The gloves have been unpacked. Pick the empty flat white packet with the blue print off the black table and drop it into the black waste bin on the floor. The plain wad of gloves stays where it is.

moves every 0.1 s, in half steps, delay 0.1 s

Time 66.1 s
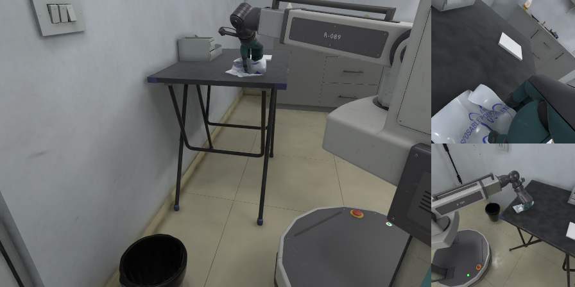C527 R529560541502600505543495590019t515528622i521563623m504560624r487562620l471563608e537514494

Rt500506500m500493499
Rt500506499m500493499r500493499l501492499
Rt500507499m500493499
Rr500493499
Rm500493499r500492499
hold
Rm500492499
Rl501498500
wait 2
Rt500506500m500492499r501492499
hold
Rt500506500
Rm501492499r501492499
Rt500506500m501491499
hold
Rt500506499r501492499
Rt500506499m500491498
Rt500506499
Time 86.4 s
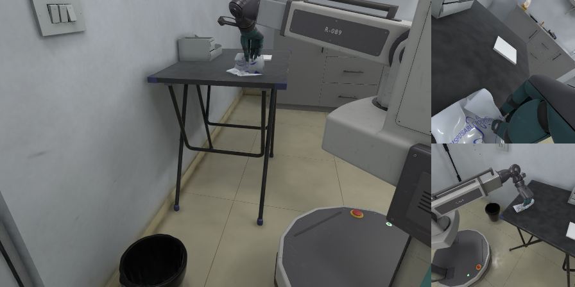C527 R530551540504600503543495590000t518542621i521556621m505548624r488549620l473555607e537506494

hold
R501458501l500498500
R501456501
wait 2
R503454500
hold
R503454500
hold
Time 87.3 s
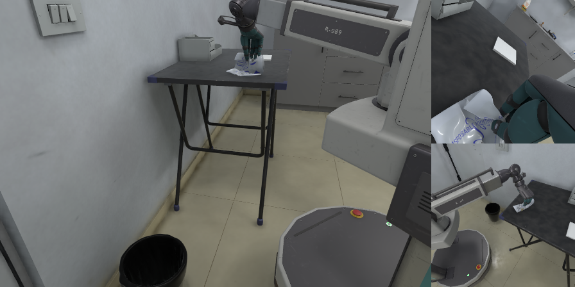C527 R529551541504600503543495590000t518542622i521556621m505548623r488549620l472554607e537505494

hold
hold
hold
R503458500i498480491
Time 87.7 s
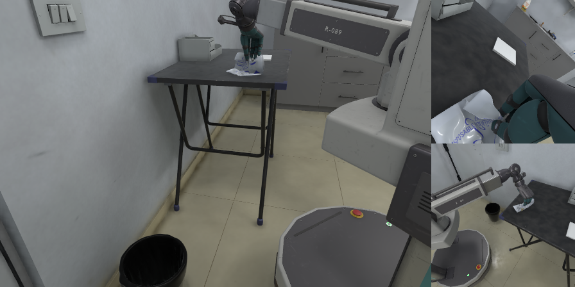C527 R529550541504600503543495590000t518542622i521556621m504548623r488549620l472554607e537505494

R503458500
R503458500l501498499
hold
R503458500
hold
